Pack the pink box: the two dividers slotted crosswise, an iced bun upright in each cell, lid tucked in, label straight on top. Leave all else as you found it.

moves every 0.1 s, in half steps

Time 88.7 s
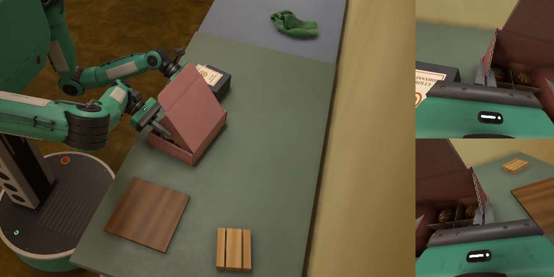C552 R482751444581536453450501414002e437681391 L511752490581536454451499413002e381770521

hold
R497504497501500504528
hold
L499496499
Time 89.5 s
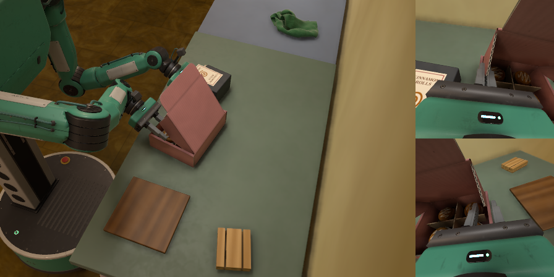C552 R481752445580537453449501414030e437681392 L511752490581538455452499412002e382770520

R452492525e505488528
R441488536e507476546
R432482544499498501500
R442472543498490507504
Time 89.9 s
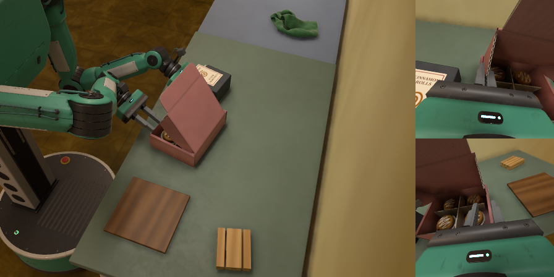C552 R469749453580538454451500413032e438679399 L511752490581538455452500412002e382770520

R467454538497480514500
R492438529495474521504
R502432528494470522500
R502430531494468522503
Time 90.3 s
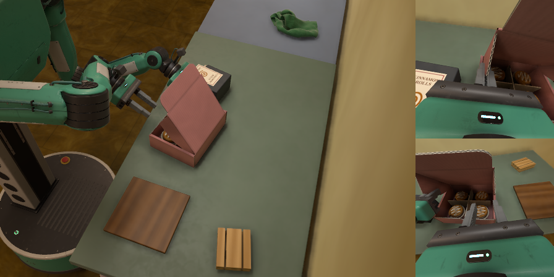C552 R467737459582548468469490406041e438668397 L511752490581538455452500412002e382770520

R500430533496468523500
R500432530496470523504e490432466
R500434530494470522500e488436470
R502436528494470522503e486440470
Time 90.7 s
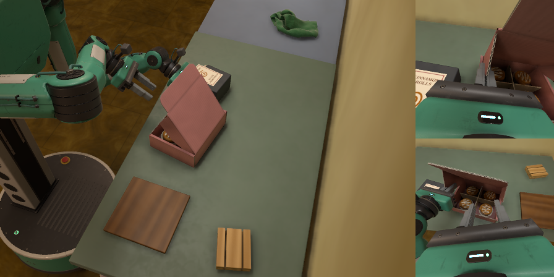C552 R467724466578560483492482402048e436654392 L511752490581538455452500412002e382770520

R502440526495470521500
R506446521496470523503
R509452519495468524500
R512456513494468522500
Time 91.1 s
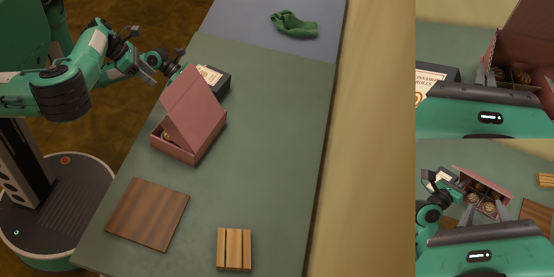C552 R469713471569573496517479404051e433645385 L511752490581538455452500412002e382770520

R515462510495470521500
R518470508495470521503
R521476505496470523500
R524482499496470523500
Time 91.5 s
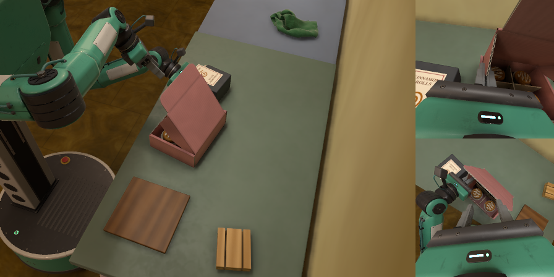C552 R472708472558582505538479410054e431642379 L511752490581538455452500412002e382770520

R527490497494470522500
R531496493494468522500
R536504489495468521500
R539510483495470521500
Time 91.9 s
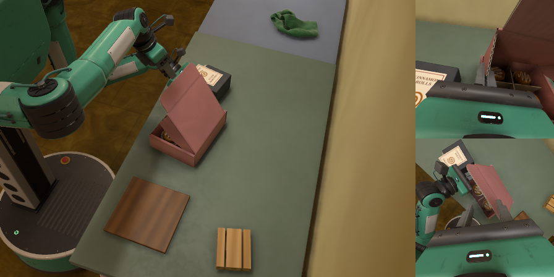C552 R480708471539591513562484423054e431645375 L511752490581538455452500412002e382770520

R540512482495470521500
R542514480494470522500
R542516480494468522500
R537514482494470520500
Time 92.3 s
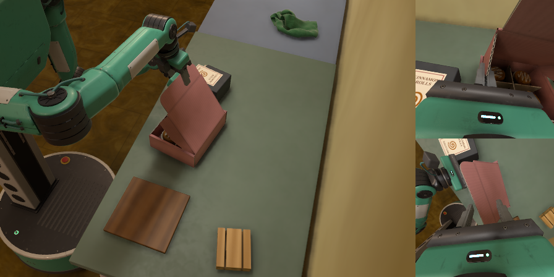C552 R490711467519597515579494439054e433652376 L511752490581538455452500412002e382770520

R532510484497474517500
R523506487498482513500
R515506489497488508500
R507502493498492504500
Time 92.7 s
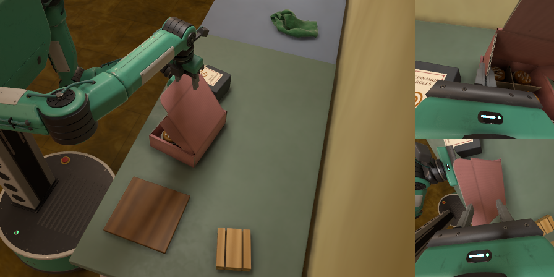C552 R495713465509599515586500450054e435657380 L511752490581538455452500412002e382770520

hold
R499498499
hold
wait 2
R496506498499500499500
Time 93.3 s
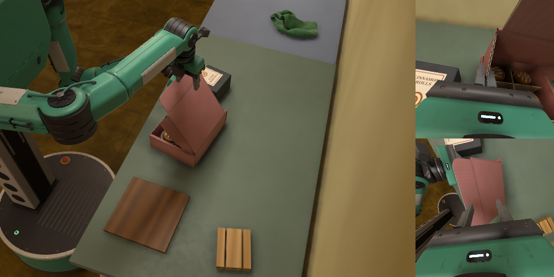C552 R495713465508598515587500451054e435657380 L511752490581538455452500412002e382770520

R494518497499498499500
R487532501
R480540505500498500500
R471542510500498500500
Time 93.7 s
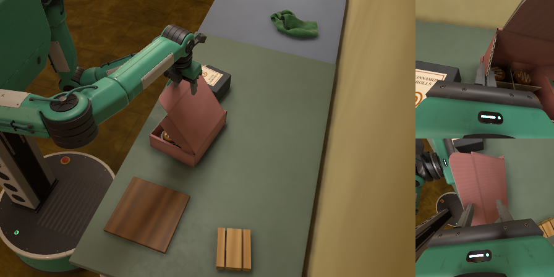C552 R493719465509599515588500452054e435660380 L511752490581538455452500412002e382770520

R468542513e501516499
R473550512e503518503
R480554508
R492550500503500506500
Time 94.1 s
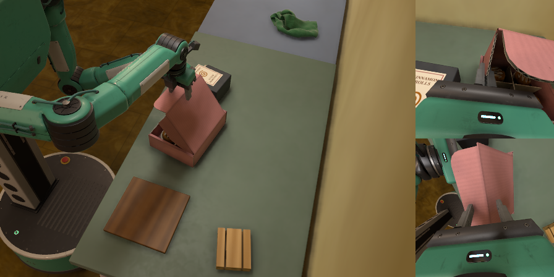C552 R488729468508598515588500452054e435663380 L510752489581536454451499413003e381770521

R502544493505500509500
R509536489
R510530490500500500497
R507522490495498491500
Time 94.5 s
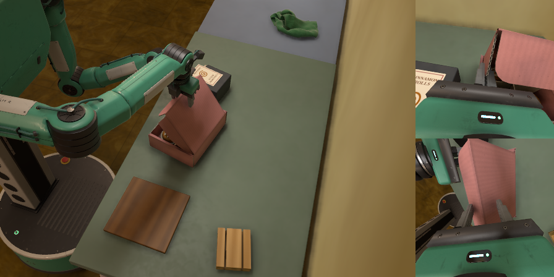C552 R491735466505598518588504452051e436668380 L511752489581536454451499413002e381770521

R505516493489498483491
R505508493487500480500
R503508494487500480494
R503506494491500484500
